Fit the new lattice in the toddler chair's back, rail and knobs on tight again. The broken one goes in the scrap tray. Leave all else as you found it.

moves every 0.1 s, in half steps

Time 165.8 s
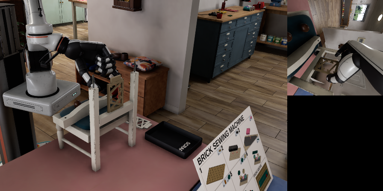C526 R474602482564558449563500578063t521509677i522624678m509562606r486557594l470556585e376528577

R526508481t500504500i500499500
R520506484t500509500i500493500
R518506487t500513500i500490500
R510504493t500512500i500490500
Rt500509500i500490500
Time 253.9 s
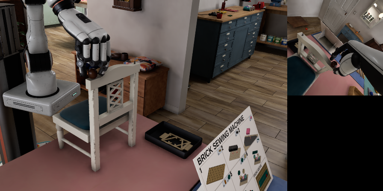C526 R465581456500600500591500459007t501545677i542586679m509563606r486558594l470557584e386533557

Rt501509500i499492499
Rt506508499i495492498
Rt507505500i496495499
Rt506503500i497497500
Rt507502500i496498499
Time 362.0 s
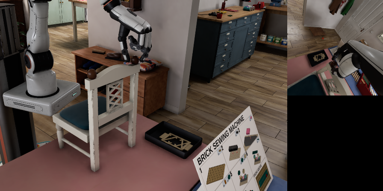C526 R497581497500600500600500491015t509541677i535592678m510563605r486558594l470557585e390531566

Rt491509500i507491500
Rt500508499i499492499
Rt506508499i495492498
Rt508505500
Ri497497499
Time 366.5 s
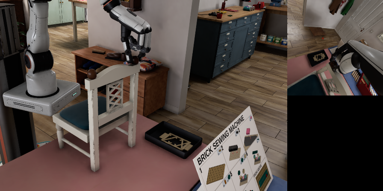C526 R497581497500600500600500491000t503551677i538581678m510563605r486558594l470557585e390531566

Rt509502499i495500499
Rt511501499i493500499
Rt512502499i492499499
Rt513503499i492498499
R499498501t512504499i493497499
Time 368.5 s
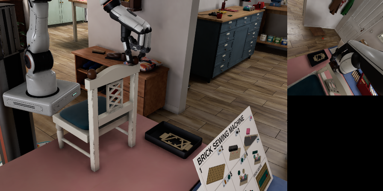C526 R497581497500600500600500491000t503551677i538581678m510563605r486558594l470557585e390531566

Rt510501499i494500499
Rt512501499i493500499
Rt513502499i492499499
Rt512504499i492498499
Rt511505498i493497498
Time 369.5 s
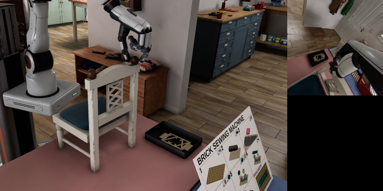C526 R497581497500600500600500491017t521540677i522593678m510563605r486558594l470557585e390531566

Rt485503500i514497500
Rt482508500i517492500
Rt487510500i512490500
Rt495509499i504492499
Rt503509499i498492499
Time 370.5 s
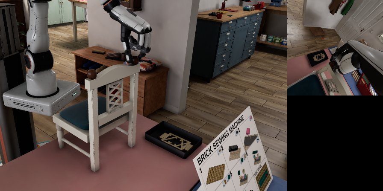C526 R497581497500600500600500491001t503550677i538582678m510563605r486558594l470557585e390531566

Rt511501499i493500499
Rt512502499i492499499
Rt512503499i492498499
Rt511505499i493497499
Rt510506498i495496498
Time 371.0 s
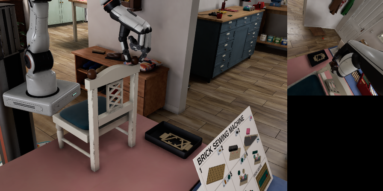C526 R497581497500600500600500491011t516543677i526588678m510563605r486558594l470557585e390531566

Rt505500500i496502500
Rt502497500i498505500
Rt501496500i500505500
Rt495497500i505503500
Rt488501500i512499500
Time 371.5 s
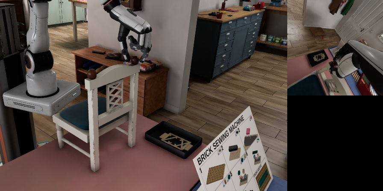C526 R497581497500600500600500491017t521540677i523594678m510563605r486558594l470557585e390531566

Rt482507500i516494500
Rt484510500i515491500
Rt492509499i508491499
Rt500508499i500492499
Rt505508499i495492499
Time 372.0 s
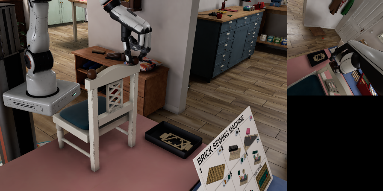C526 R497581497500600500600500491002t501550677i542583678m510563605r486558594l470557585e390531566

Rt507505500
Ri497497499
Rt507503500i497498499
Rt508502500i496499499
Rt509502500i495500499
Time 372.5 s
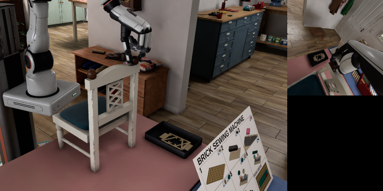C526 R497581497500600500600500491001t503550677i538581678m510563605r486558594l470557585e390531566

Rt510502500i494500499
Rt511502499i494499499
Rt511503499i494498499
R499498501500500500500t510504498
Rt505499500i497502500
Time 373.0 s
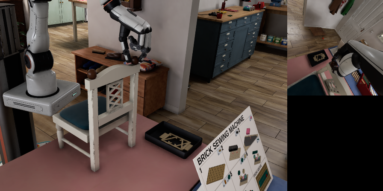C526 R497581497500600500600500491009t511544677i529587678m510563605r486558594l470557585e390531566

Rt502498500i499504500
Rt500496500i501506500
Rt498497500i503504500
Rt493501500i507500500
Rt489505500i510495500
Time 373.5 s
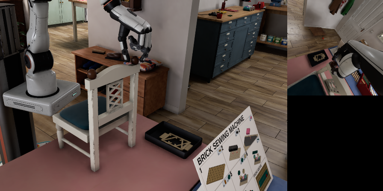C526 R497581497500600500600500491016t512540677i531593679m510563605r486558594l470557585e390531566

Rt488508500i511492500
Rt493508499i507492499
Rt499508499i501493499
Rt505508500i497493499
Rt506507500i495493499
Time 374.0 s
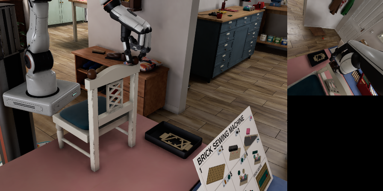C526 R497581497500600500600500491001t501550676i541583678m510563605r486558594l470557585e390531566

Rt506505500i496496499
Rt506504500
Ri498498499
hold
Rt507503500i498498499
hold
Rt507503500i497498499
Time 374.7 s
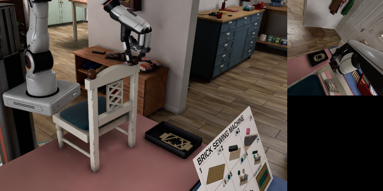C526 R497581497500600500600500491001t503550677i537582678m510563605r486558594l470557585e390531566

Rt507503500i497498499
hold
Rt505504499i499498499
Rt502500500i502501500
Rt500497500i504505500
R499498501t500496500i502506500
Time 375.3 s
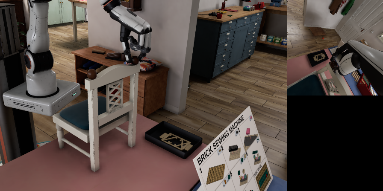C526 R497581497500600500600500491005t504547676i537585678m510563605r486558594l470557585e390531566

Rt504494500i497507500
Rt511493500i490507500
Rt515494500i486505500
Rt499500500i501500500
Rt499500500i499500500
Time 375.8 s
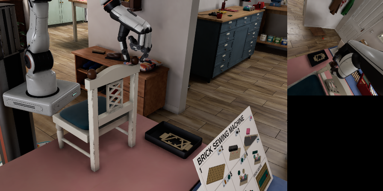C526 R497581497500600500600500491017t515540677i527594678m510563605r486558594l470557585e390531566

Rt506499500i496501500m499499500r500499500l500499500
hold
Rt507506500i494501500r500499500l500499500
Rt502506500i497497500
hold
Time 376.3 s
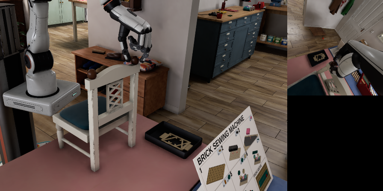C526 R497581497500600500600500491014t521543677i522594678m509562605r486557594l470556585e390531566

Rt500499500i499495500
Ri500495500
Rt500503499i500498499
Rt501513497i501490497m500500497r500500497l501500497
Rt502516496i502488496m500500495r500500496
R497498500500502500500t501515496i502488496r500500496l501501496
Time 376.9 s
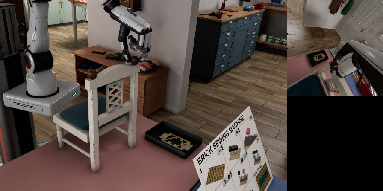C526 R497581497500600500600500491011t521544677i522590678m509562602r486557591l470556582e390531566

R499498501500506500500t501515496i502487496m500500495r500500496l501501496
R499498501500514500500t501515496m500500496r500500496
R499496501500526500500t502516496i502486496m500500496r500500496l500501497
R499496501499534499500m500500496r500501496l500501497
R499496501499536499500t504517495i502485496m500500496r500501496l500501497
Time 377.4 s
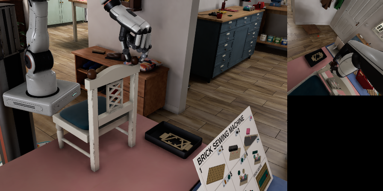C526 R497581497500600500596500474010t519544676i523589677m509563596r486557585l470558577e388530570

R497496500499536499500m500500496r499501496l500501497
R497496500499534499500t505517495i501484495m500500496r499501496l500501497
R499496501500528500500t505519495i501482495m500501496l500501497
R499496501500516500500t506519494i502481494r500502498
Rt506522493i503479493
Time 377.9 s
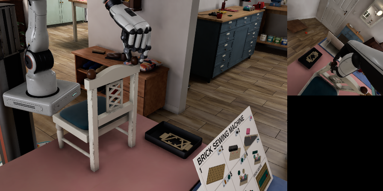C526 R497581497500600501586500449010t519545676i522590678m509563589r486559580l469559573e385529573

Rt507524492i504477492r500502499
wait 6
Rt505516496i502485496
R496498501t501504499i500496499
Rt500499500i500501500
R497494503t500501500i500499500
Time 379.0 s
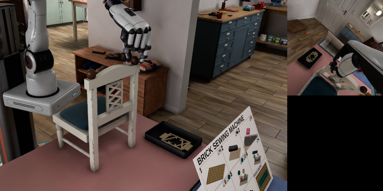C526 R497581497500600500586500449012t519544676i523592678m509564589r486561579l469559572e385529573

R499478501t500499500i500499500
R497458500t500499500i500500499
R493444504497500497500t500493499i500505499m500500502r500499501l500499501
R487436509493502493500t501487500i499512500m500499507r500500505l500498505
R472422520485504481500t502483500i499516500m500499508r500498505
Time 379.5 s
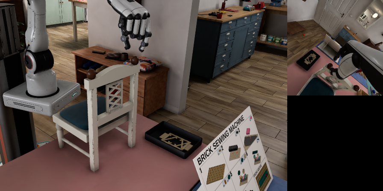C526 R496568498505600496585494448025t520535676i522600678m509563594r486560583l469558575e383529574

R458412528480506469500t501483501i499516501m500500509r500498510l501498508
R452410533479506465500t501489500i500509500m500500508l501500505
R456420529480506467500i500504500m500499507r500499506l500500504
R468440521484504474500r500500503l500500502
R480460513489502483500m500500502r500500503l500500502
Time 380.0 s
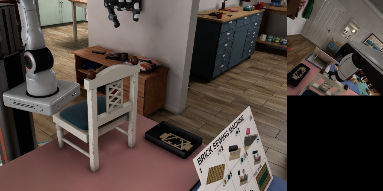C526 R487547504532592478576461448044t521521676i522612678m509562604r486557592l469556582e361529592

R491484505496502493500m500500501l501500502
R499496501l501499501
Rl501499501
hold
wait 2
R499500499
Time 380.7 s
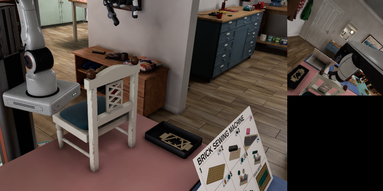C526 R487546504533591477575460448044t521521676i522612678m509562605r486557594l470556584e359530594

R500500497
R501500499
R500500500
hold
hold
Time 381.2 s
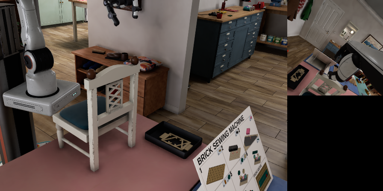C526 R487546504533591477575460448044t521521676i522612678m509562605r486557594l470556584e359530594

hold
hold
hold
hold
hold
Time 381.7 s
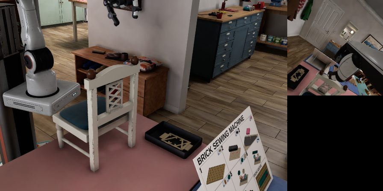C526 R487546504533591477575460448044t521521676i522612678m509562605r486557594l470556584e359530594

done
